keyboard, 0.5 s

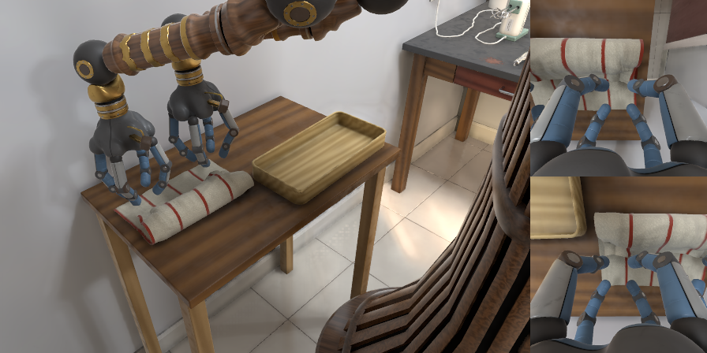R -161 599 884, 10 99 -11, -99 11 3, 52, tips 0 -36 179, 36 0 179, 0 36 179, -36 0 179. L -296 601 756, 10 99 -11, -4 -10 -99, 51, tips 0 35 179, 36 0 179, 0 -36 178, -36 0 179. Base. Camera 679, -2 61 79, 100 4 0

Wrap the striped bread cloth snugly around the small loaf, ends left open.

R> a34 f22 w57 i11 j11 x1 L> a53 f20 w40 i11 j11
